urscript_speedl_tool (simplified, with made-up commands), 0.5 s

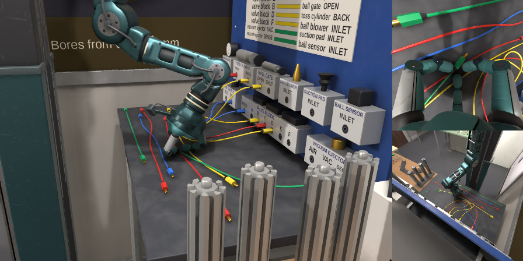R -50 365 882, -26 85 46, 54 -27 80, 21, tips 0 -19 136, 17 10 136, -16 9 136. Base. Camera 375, 0 34 94, 100 -1 0

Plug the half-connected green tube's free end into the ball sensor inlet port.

speedl(in_tool([-0.009, -0.005, 0.014, 0.01, 0.01, 0.00]), a=5)
rq_move(241)
set_thumb([0.000, 0.013, 0.001])
set_index([-0.014, -0.007, 0.000])
set_middle([0.013, -0.009, 0.002])
set_base([0.000, 0.000, 0.000])
